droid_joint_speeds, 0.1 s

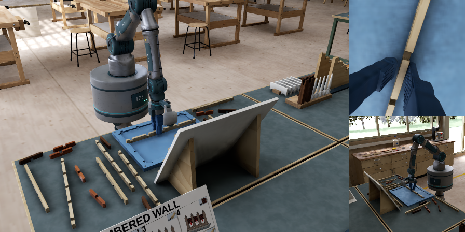R joints 24 45 123 -2 10 90, 432 -183 19, 2 -2 -100, 92 -39 3, 18. Torso joints 255. Base. Camera 1260 -1241 825, -50 72 -47, 82 57 0

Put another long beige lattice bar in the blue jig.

[0.05, -0.24, -0.01, 0.05, 0.27, -0.01, 0.80, 0.000, 0.000, 0.000, 0.00]
